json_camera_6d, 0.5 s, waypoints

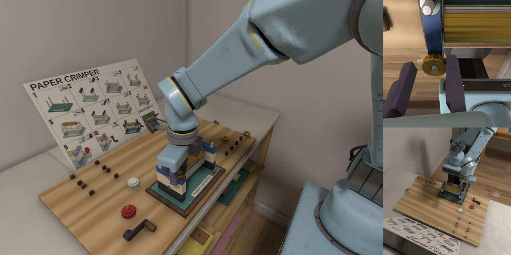R -22 98 502, -2 85 52, 40 -47 79, 39. Camera 1277, 2 -85 -52
{"arm": {"position": [-0.022, 0.098, 0.502], "rotation": [-0.917, -0.227, 0.329, 0.399, -0.471, 0.787], "gripper": 0.039}}

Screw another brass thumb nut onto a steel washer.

{"arm": {"position": [-0.017, 0.077, 0.495], "rotation": [-0.957, -0.171, 0.235, 0.290, -0.494, 0.820], "gripper": 0.043}}
